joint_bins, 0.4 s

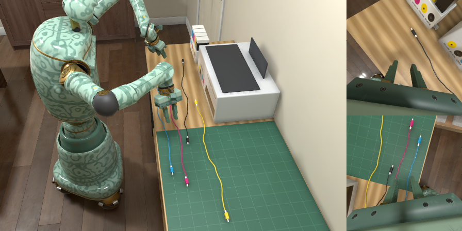R joints 137 63 -123 113 -131 113 -107, 484 -395 982, 11 -31 -94, -91 -42 4, 31. L joints 137 21 -127 115 113 -85 150, 511 148 954, 36 26 -89, 62 -79 2, 34. Torso joints 244. Base. Camera 339 -1358 1935, 11 71 -69, 99 -16 0

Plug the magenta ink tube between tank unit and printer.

111 140 115 82 106 117 141 71 113 68 122 77 157 120 171 79 128 128 128 128
